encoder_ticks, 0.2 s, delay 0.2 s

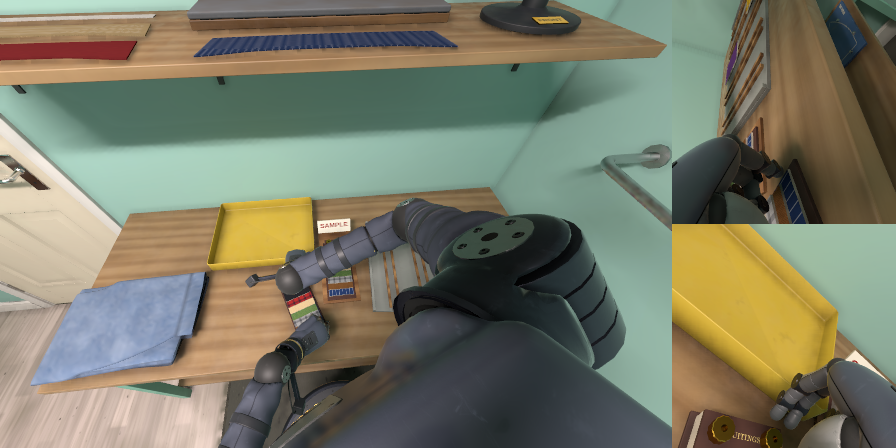R joints 39 36 -87 93 6 -82 111, 473 -216 52, 1 -7 -100, 81 -58 5, 28, tips 15 25 124, 24 68 126, 6 69 125, -10 40 66, -21 40 60. L joints 2 6 -58 84 26 -35 -71, 309 -142 19, 48 -17 -86, 28 96 -4, 60, tips 15 6 124, 15 -96 127, 6 -43 74, -10 -40 66, -21 -39 59. Torso joints 871. Base. Head -42 52. Camera 106 -51 795, 46 -41 -79, -67 -74 0
2491,2455,1064,3103,2117,1119,3305,28,15,25,124,24,68,126,6,69,125,-10,40,66,-21,40,60,2074,2117,1384,3007,2346,1653,1245,60,15,6,124,15,-96,127,6,-43,74,-10,-40,66,-21,-39,59,871,0,0,2048,1569,2639

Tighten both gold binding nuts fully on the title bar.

2486,2450,1064,3090,2114,1127,3308,21,15,28,124,24,64,125,6,66,125,-10,40,66,-21,40,60,2074,2117,1384,3007,2346,1653,1245,60,16,6,124,15,-100,125,6,-43,74,-10,-40,66,-21,-39,59,871,0,0,2048,1569,2638
